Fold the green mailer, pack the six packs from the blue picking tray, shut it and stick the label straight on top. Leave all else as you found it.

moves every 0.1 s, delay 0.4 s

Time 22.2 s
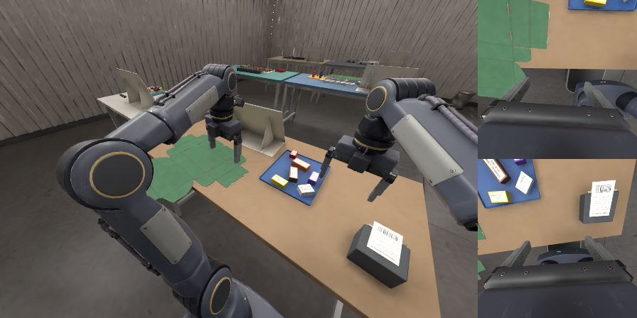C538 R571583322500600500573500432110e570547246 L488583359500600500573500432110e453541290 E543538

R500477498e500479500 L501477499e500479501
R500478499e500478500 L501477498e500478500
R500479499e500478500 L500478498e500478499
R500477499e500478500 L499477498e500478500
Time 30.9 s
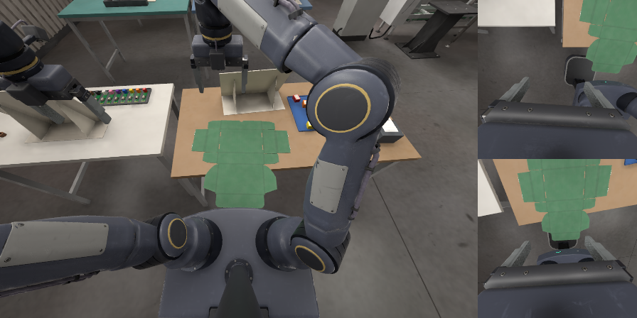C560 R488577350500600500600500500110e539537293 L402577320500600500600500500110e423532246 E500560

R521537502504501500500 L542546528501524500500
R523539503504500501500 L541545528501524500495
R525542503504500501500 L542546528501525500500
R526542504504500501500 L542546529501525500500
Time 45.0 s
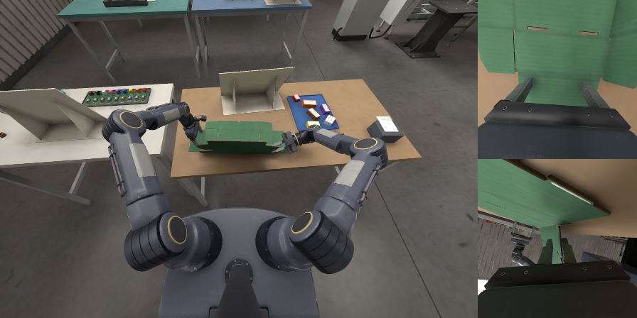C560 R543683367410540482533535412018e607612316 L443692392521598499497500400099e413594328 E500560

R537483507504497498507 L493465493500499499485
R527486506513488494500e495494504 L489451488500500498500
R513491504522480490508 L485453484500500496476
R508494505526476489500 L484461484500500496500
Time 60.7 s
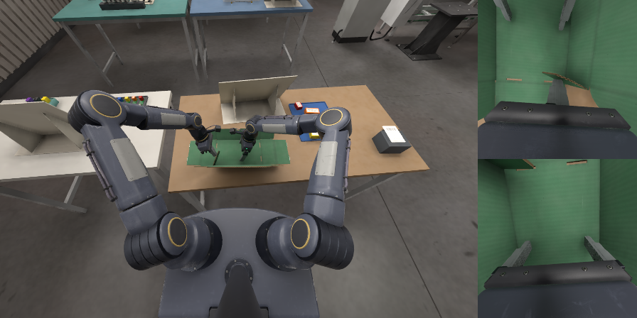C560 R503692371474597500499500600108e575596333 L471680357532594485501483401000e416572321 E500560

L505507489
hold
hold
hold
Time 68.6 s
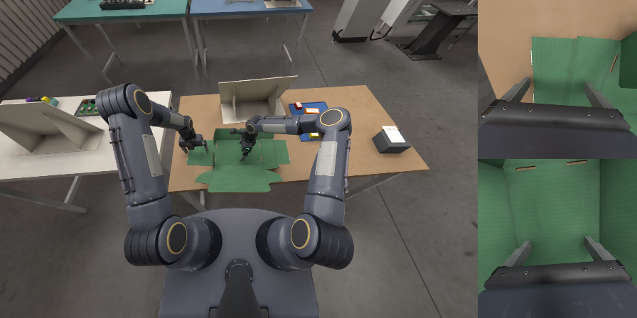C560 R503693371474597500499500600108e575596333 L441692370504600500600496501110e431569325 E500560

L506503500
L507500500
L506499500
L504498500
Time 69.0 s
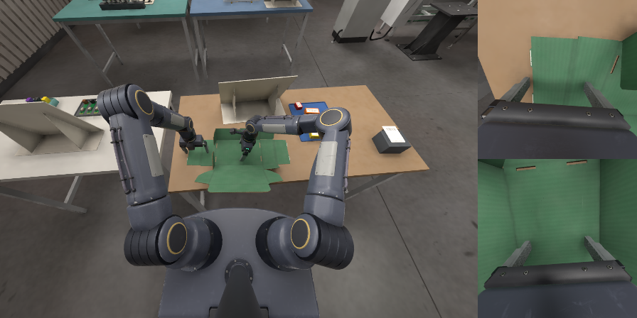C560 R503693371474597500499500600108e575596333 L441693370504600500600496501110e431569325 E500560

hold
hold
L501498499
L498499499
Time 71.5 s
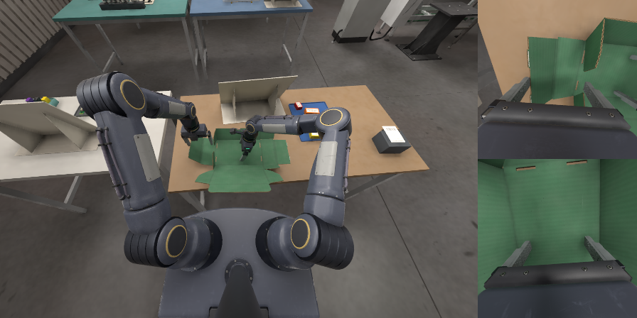C560 R503693371474597500498500600108e575596333 L451672370506600500600494502110e435557317 E500560

L537489500
L520485500
L500479499
L492483499
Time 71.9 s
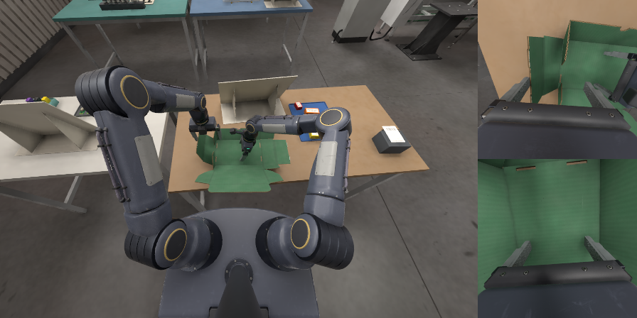C560 R503693371474597500499500600108e575596333 L464661370506600500600494502110e441552313 E500560

hold
hold
hold
R502484498500500501486 L512502500502515499500
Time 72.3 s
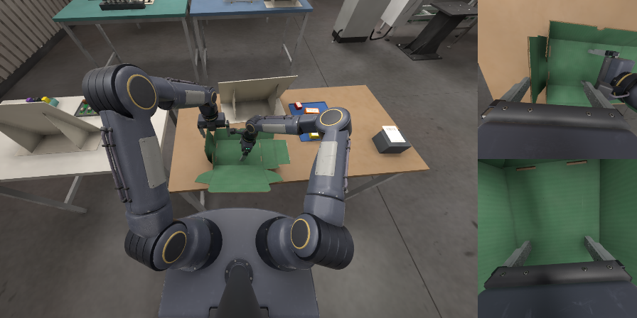C560 R503693371474597500499500600108e574596333 L472655370507600500600493502110e445549311 E500560

R506463498500500502467 L525506500505530497500
R517447498501500503500 L531510500507537497500
R529449494500500503460 L528514499507536496500
R547463492500500503460e544481472 L525520499506537496500
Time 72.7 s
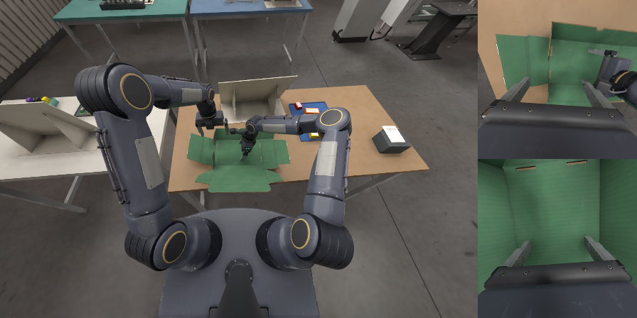C560 R503693371474597500499500600108e574596333 L471653370507600500600493502110e444549311 E500560

R558481490499500503460e549492469 L521524500506537496500
R566491488499500503460e550498466 L519526500507537497500
R566493488500500504460 L516527500507536496500
R566494487500500504460 L514529499507536496500
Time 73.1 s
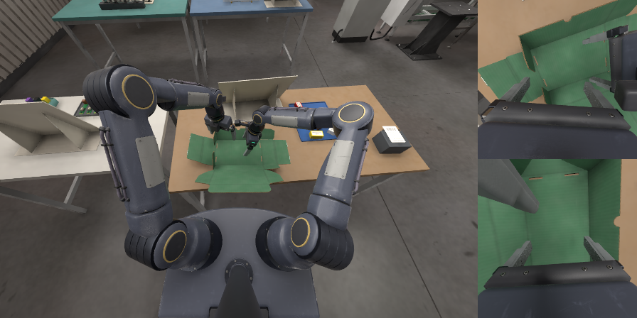C560 R510675370471596500499499600098e583585327 L482657371512599504589491456110e444552313 E500560

R563495485499500503460 L511529499506536496500
R552502472499500503460 L510531498506535497500
R539510457500500503460 L507533499506531497500
R519518446500499503472e523499462 L505535498504519498500
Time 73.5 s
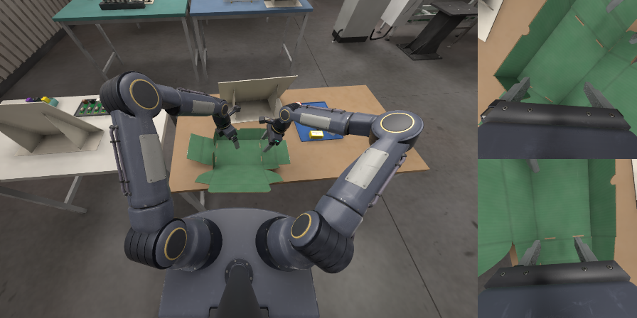C560 R535669365466594500499499600068e603582312 L490668371519598504554493416110e441560321 E500560

R505524440500500502500e518500467 L502536499
R490531447 L501527500
R483536458 L500517499
R477535481 L499509500
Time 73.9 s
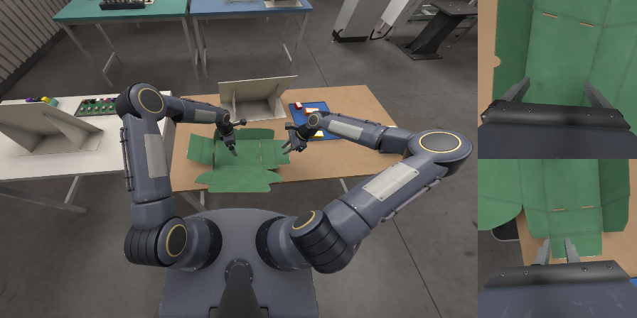C560 R557670355461592500499500600028e617580295 L495681371525597501508499400110e438573328 E500560

R477529500 L499506499
R484518506
R494506503500500500500
L499506499
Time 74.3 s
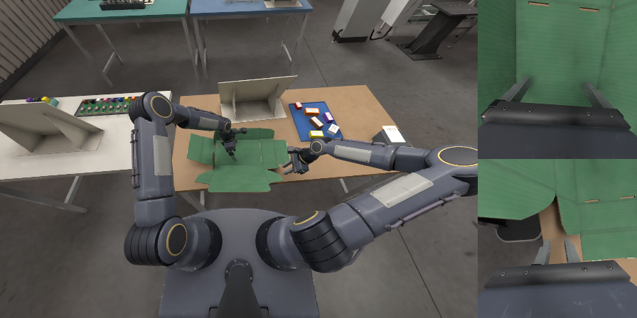C560 R555682334460591500499500600021e621581288 L496692371526597500501500400110e439581332 E500560

hold
hold
hold
R500499501
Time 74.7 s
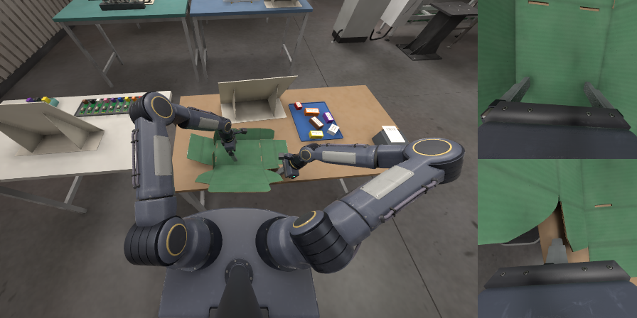C560 R549691334460591500499500600000e619586296 L496693371526597500501500400110e439581332 E500560

R500498501
hold
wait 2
R500500507
R500498514
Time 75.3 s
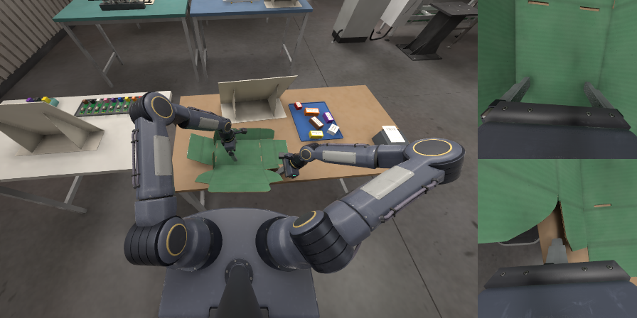C560 R549690335459591500499500600000e619586296 L496692371526597500501500400110e439581333 E500560

R500492518
R500486519
R498481520
R494479520
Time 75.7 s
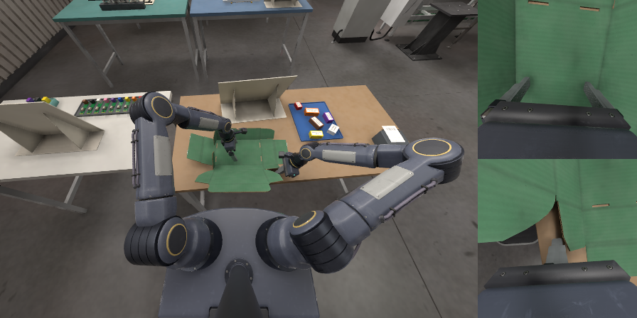C560 R549690337459591500499500600000e619587297 L496692371526597500501500400110e439581333 E500560

R488479519500500499500
R483481518499500497500e486494516
R475485518496500496500
R468489519493500495500
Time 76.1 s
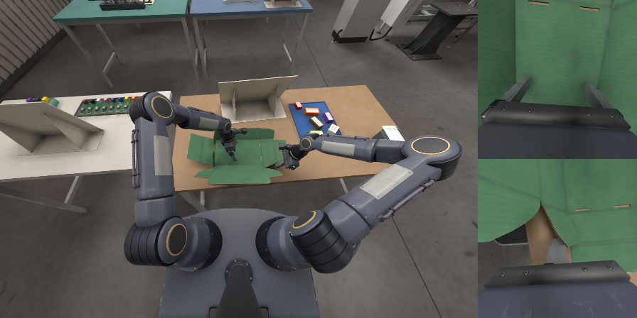C560 R549684345459591500499500600000e618586298 L496692371526597500501500400110e439581333 E500560

R464497515491499495500
R462503510490499496500
R464509503490500497500
R466513497490500497500
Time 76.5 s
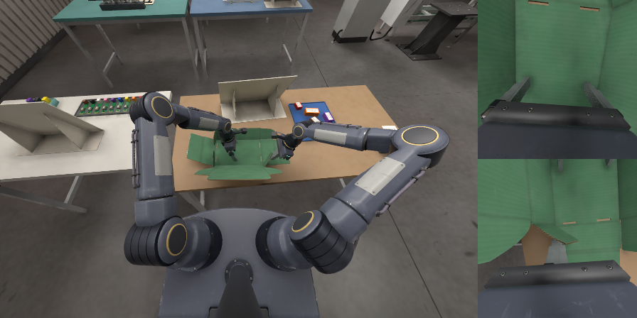C560 R541678352463593496499504600000e612584305 L496692371526597500501500400110e439581333 E500560

R472516490492500498500
R477517484494500500500
R484515483
R490513485499500500500e497509504
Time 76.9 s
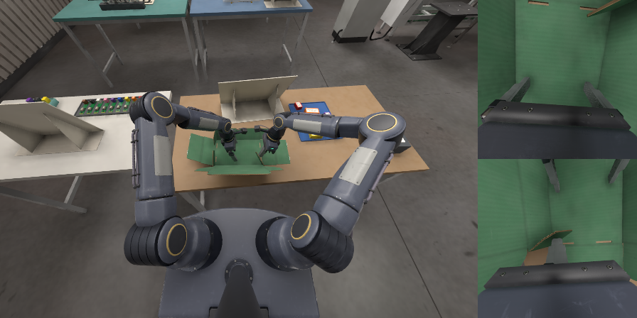C560 R526680356469593482499518598000e598587319 L496692371526597500501500400110e439581332 E500560

R495508491
hold
hold
hold
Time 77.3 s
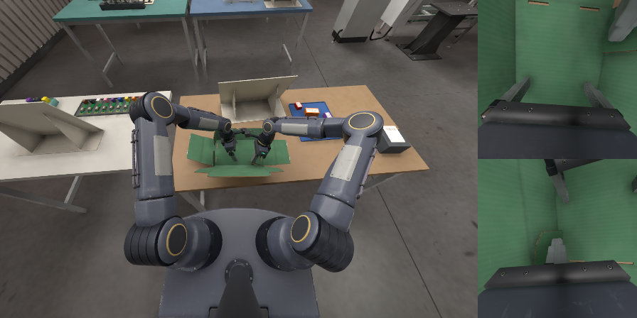C560 R518686350469592475499525597000e591592325 L496692371526597500501500400110e439581332 E500560

R505491507
R512483515
R522478518505500500500
R530479514509500501500
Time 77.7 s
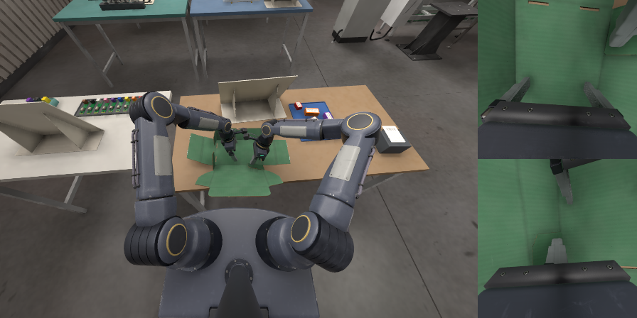C560 R517688349470592475499526597000e591594326 L496692371526597500501500400110e439581332 E500560

R537482505512500503500
R540487497513501504500
R540495488513501505500e538489460
R537500487511500504500e534495462
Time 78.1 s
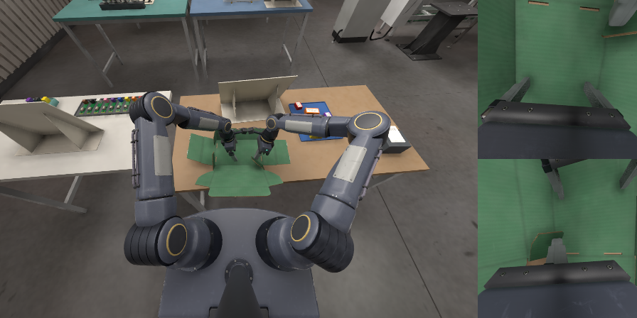C560 R524681354470593479498521598000e593591323 L496692371526597500501500400110e439581332 E500560

R527498507507500502500
R516492532503500499500
R510487550500500497500
R511486558499500496500
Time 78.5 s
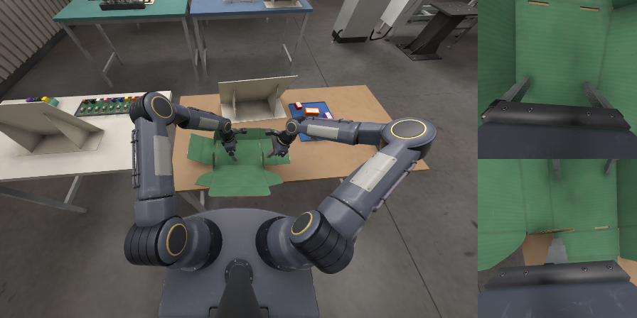C560 R540677353464593496499504600000e607583310 L496692371526597500501500400110e439581332 E500560

R512488560500500496500
R511492559500500496500e474520531
R509499562501500495500e468526534
R506509561501500495500
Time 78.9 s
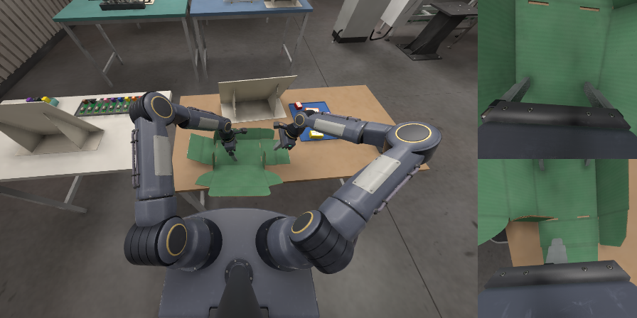C560 R547673367465594500498500600000e610585308 L496692371526597500501500400110e439581332 E500560

R500522555
R493531545500500497500
R485538524
R481535503
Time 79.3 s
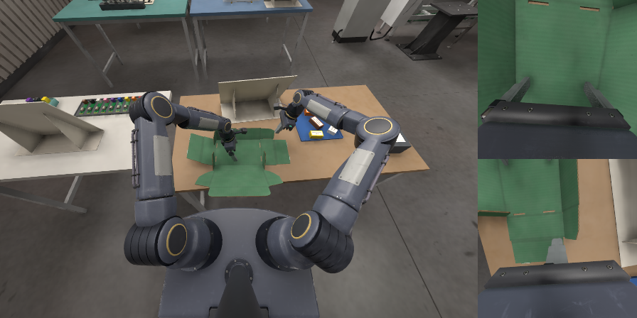C560 R552672391471596499498500600000e599592320 L496692371526597500501500400110e439581332 E500560

R491518486
R503497477
R507485472
R501484471e527478483
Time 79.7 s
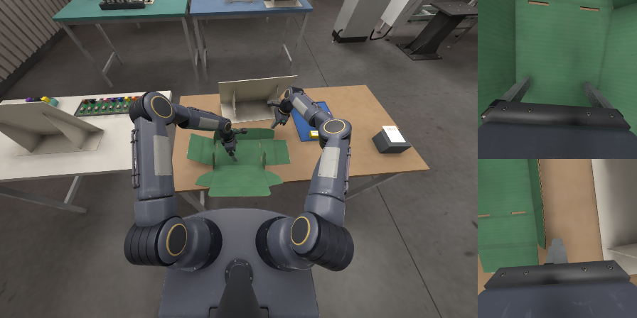C560 R548684406473596498498501600000e581607332 L496692371526597500501500400110e439581332 E500560

R492484471
R484484472
R475488474500500500500
R468494476
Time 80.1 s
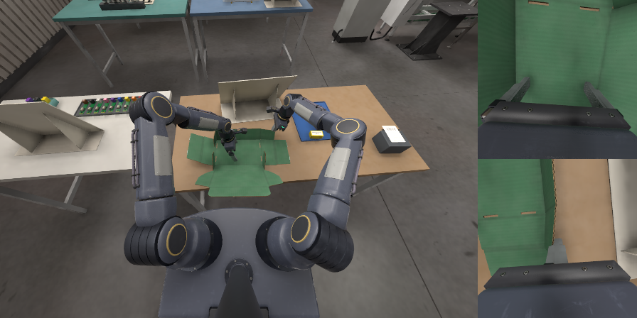C560 R548684397474597500498500600000e588603329 L496692371526597500501500400110e439581332 E500560

R464501481
R463505487
R464509495e482508512
R466511503
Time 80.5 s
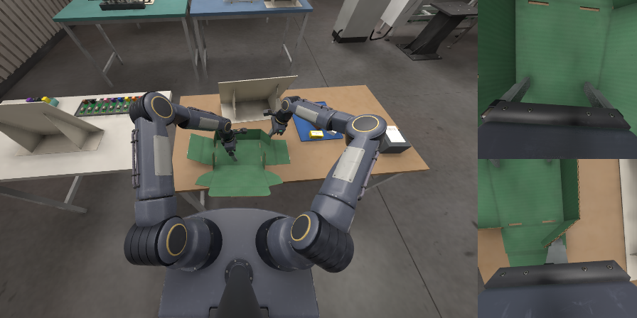C560 R541679387474597500498499600000e594594324 L496692371526597500501500400110e439581332 E500560

R471512511
R476511515
R483510517
R488509517
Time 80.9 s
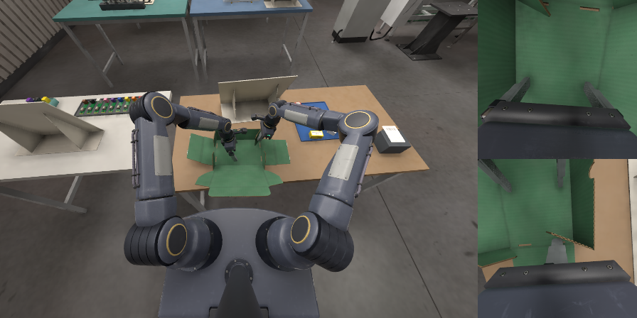C560 R527681383474597500498500600000e589593327 L496692371526597500501500400110e439581332 E500560

R494506510
hold
R500500500
hold
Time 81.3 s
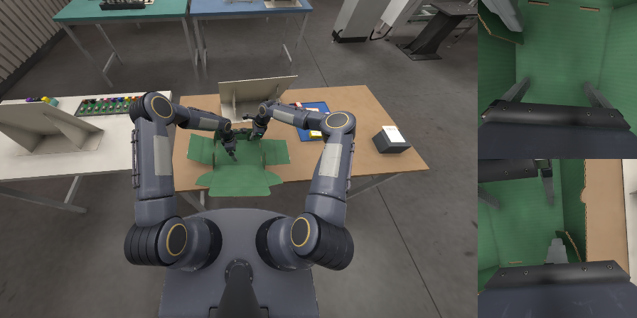C560 R518686389474597499498500600000e579599332 L496692371526597500501500400110e439581332 E500560

R502499499
R507493490
R514488480
R524485477
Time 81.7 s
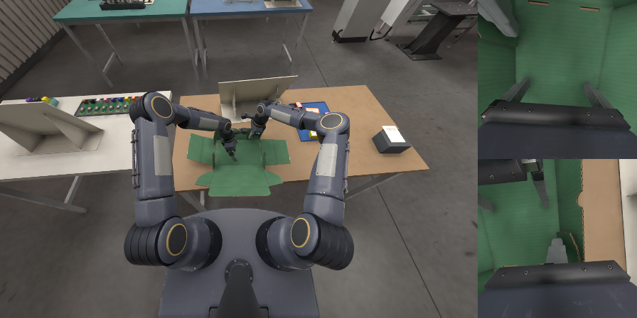C560 R517687391474597500498500600000e576601334 L496692371526597500501500400110e439581332 E500560

R531485481
R536486491e527492485
R538488501
R538492511
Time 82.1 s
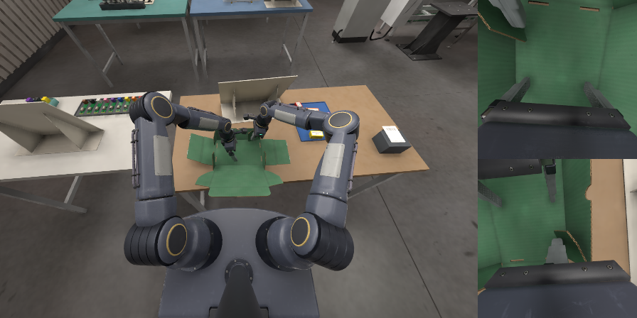C560 R521684386474597500498500600000e581598331 L496692371526597500501500400110e439581332 E500560

R536495515499502500510
R527499506498514499508
R519500494496527497525
R515499487495533496500
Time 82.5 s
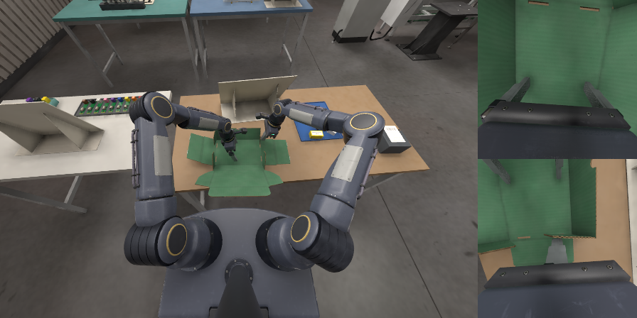C560 R535679384474597500498500600000e592593325 L496692371526597500501500400110e439581332 E500560

R514499486494534496535e503482492
R514500486495534496500e501483493
R514501486495535496540e499482493
R514502485494534496533e496482495
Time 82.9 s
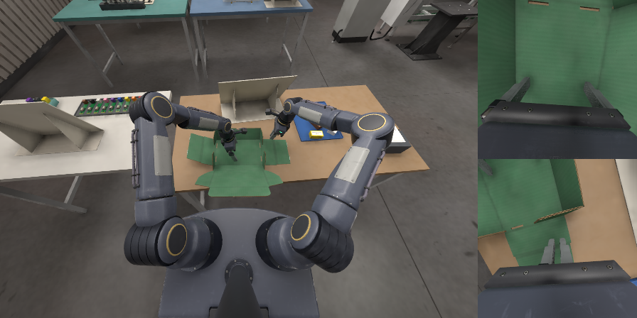C560 R546678385476597502523503597010e595591322 L496692371526597500501500400110e439581332 E500560

R513503485494534496538e495485497
R512507486495534496500
R510510487495534496529
R507514489494534496500
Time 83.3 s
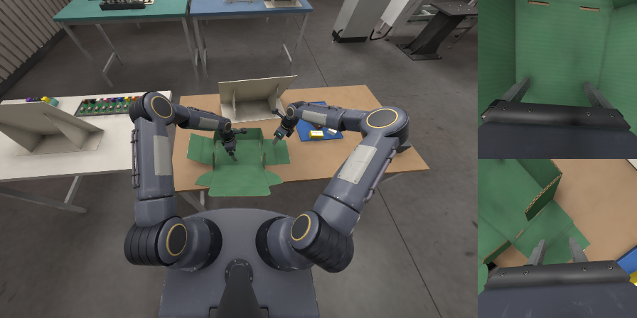C560 R552679379484599505567507574053e596582318 L496692371526597500501500400110e439581332 E500560

R505517491495533496512
R503522494496525497500
R502522496498515498500
R501515498499507499500
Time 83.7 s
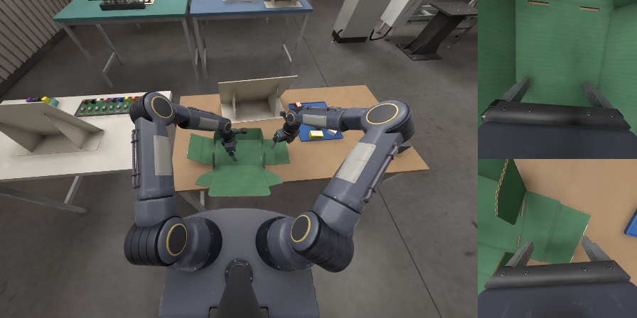C560 R557682374491600503594507534104e594577318 L496693371526597500501500400110e439581332 E500560

R500506499
hold
hold
R498502499
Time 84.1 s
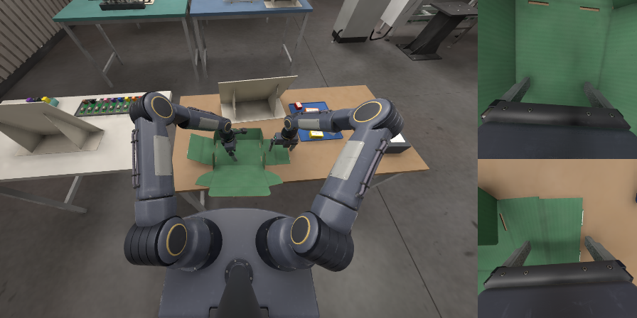C560 R559691372496600500600504502110e589578321 L496693371526597500501500400110e439581332 E500560

R495504499
R493504499
R493501499
R495499499
R496497499
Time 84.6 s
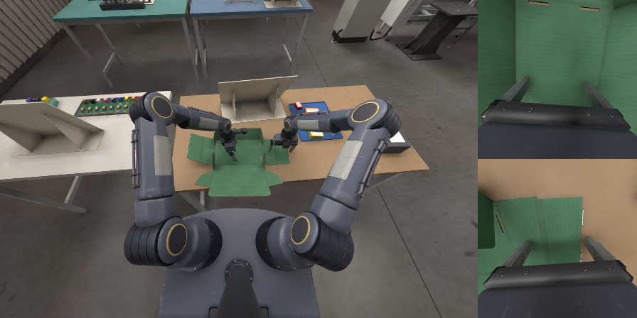C560 R558692372496600500600504502110e588579322 L496693371526597500501500400110e439581332 E500560

hold
hold
R499499499
R501499499
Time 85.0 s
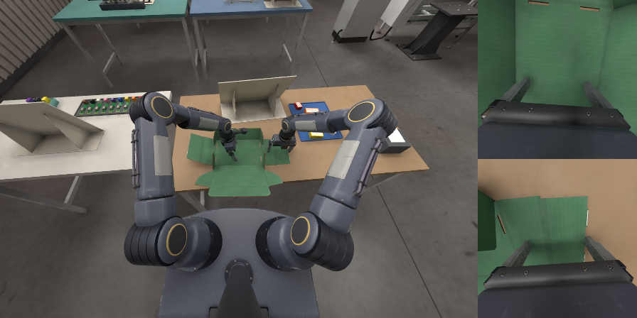C560 R557693372496600500600504502110e587580323 L496693371526597500501500400110e439581332 E500560

R501501499
R500503499
R496502499
R494500499
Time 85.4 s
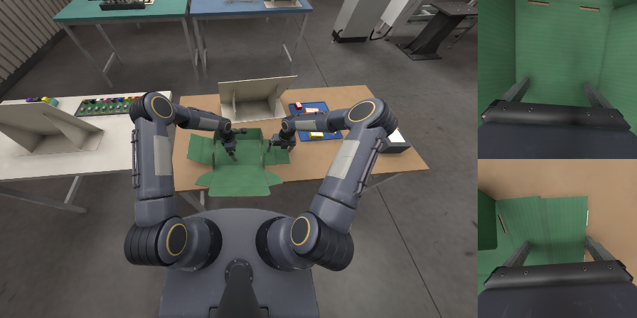C560 R557693372496600500600504502110e587579323 L496693371526597500501500400110e439581332 E500560

R494498499500500501500
R494495499
R494492499500500502500e505500497
R494490499
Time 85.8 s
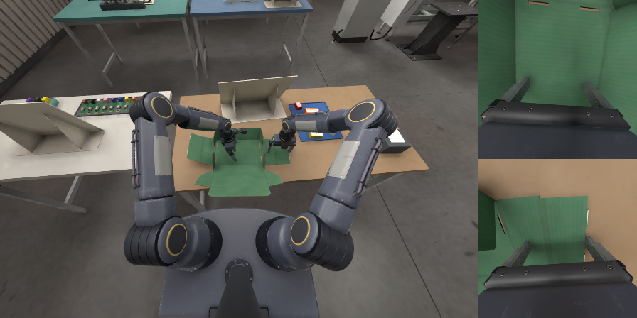C560 R557693372496600500600504502110e587580323 L496693371526597500501500400110e439581332 E500560

R493487499500500503500
R492483499
R491480499500500503500
R489478498
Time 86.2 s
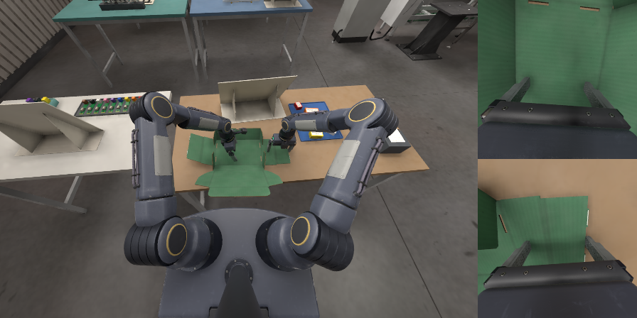C560 R556692372496600500600504502110e587579323 L495692371526597500501500400110e439581332 E500560

R486475498
R483471498
R480469498
R477468498
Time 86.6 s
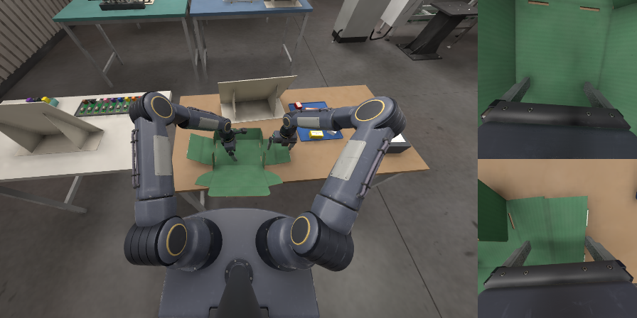C560 R555686372495600500600505501110e588576320 L495692371526597500501500400110e439581332 E500560

R472468499
R468470499
R464474499e486492502
R461480499e485496504
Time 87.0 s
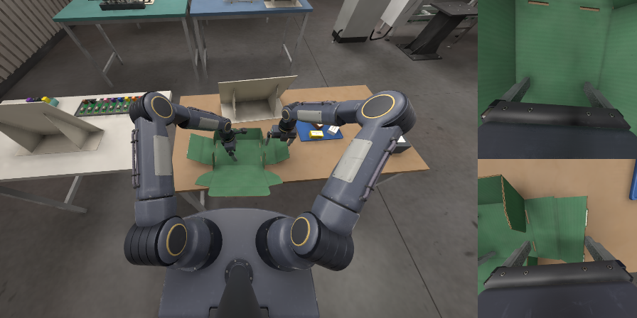C560 R551675371494600500600506502110e586569317 L496692371526597500501500400110e439581332 E500560

R459486498
R462489498
R479484499
R500479500
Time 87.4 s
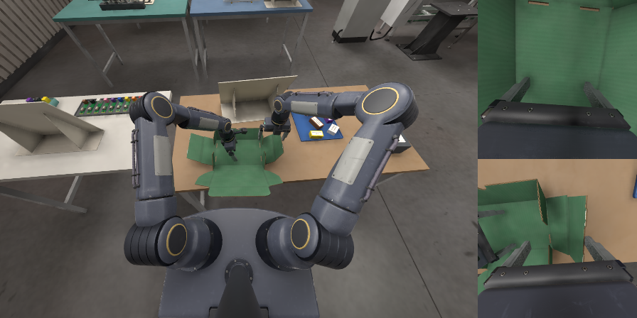C560 R539663371494600500600506501110e581563316 L496692371526597500501500400110e439581332 E500560

R508484500
hold
hold
hold
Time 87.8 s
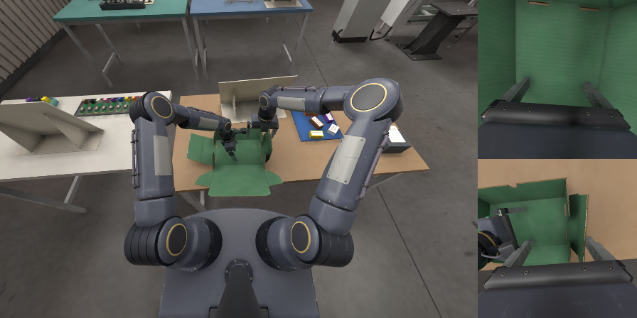C560 R526657371493600500600507502110e574562318 L496692371526597500501500400110e440581332 E500560

R500499499
R501499498500498500500
R503501493502486498500
R505504488504473495500
R505504484506466494500
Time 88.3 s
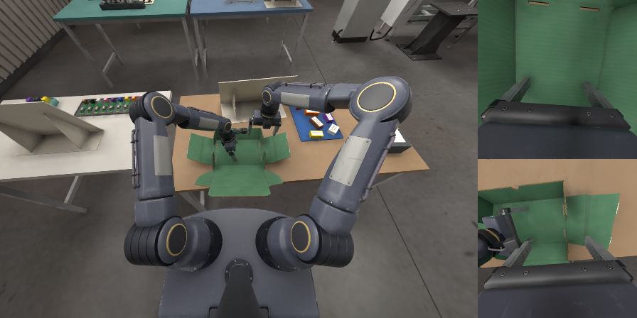C560 R528653371493600500600507502110e576560316 L496692371526597500501500400110e439581332 E500560

R505504484506465495500e509496493
R506504485506465495500e510497493
R506504485506465494500e509497492
R505504485506465494500e507496492
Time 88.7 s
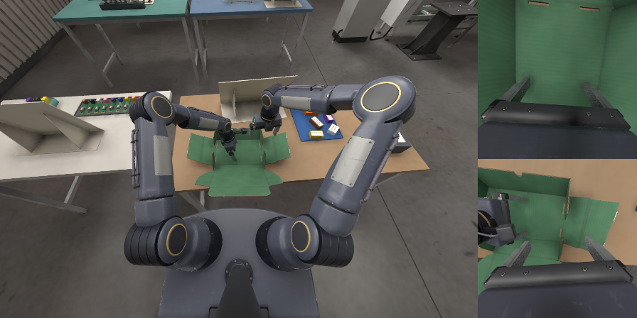C560 R529654368497600502596502527110e577559315 L496692371526597500501500400110e439581332 E500560

R504506485505465494500
R504508486505465494500
R504511488506465495500
R503513491506464495500
